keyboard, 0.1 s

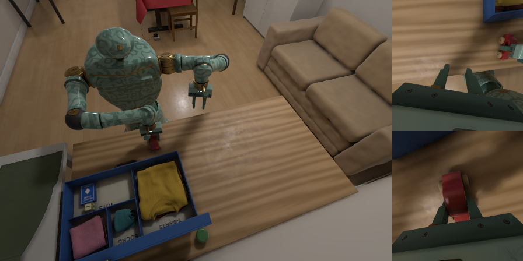R -206 881 506, 3 100 -9, -98 1 -21, 38. L 38 696 602, -3 99 -17, -100 -2 4, 38. Base. Camera 1677, 3 84 54, 100 -4 0

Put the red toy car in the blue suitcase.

R> a1 r10 w1 x5
